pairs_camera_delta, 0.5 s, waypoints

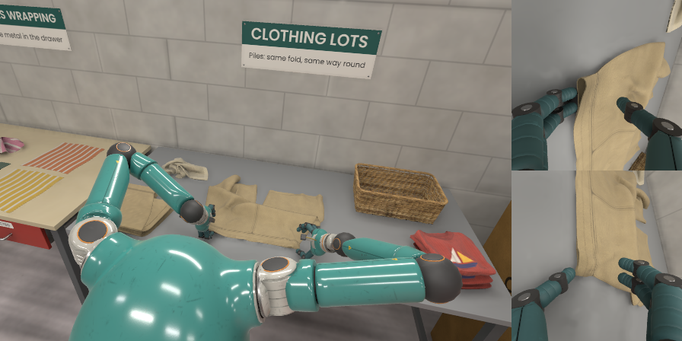R 166 258 1099, -43 16 89, 19 -95 26, 58, tips 0 -38 145, 12 37 146, -12 37 146. L -174 206 1157, 11 33 94, 20 -93 30, 54, tips 0 36 145, 12 -35 147, -12 -35 146. Base. Camera 828, 4 -85 -52

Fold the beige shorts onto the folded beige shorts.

R: position x=+21 y=-2 z=-24 rotation rx=-10.0 ry=+3.0 rz=+3.9 grip=+1 thumb thumb_x=+0 thumb_y=-1 thumb_z=+0 index index_x=+0 index_y=+1 index_z=+0 middle middle_x=+0 middle_y=+1 middle_z=+0 | L: position x=-4 y=-3 z=-25 rotation rx=-7.2 ry=+1.0 rz=+4.9 grip=+1 thumb thumb_x=+0 thumb_y=+0 thumb_z=+0 index index_x=+0 index_y=+0 index_z=+0 middle middle_x=+0 middle_y=-1 middle_z=+0 | base forward=+0 left=+0 turn_left=+0.0
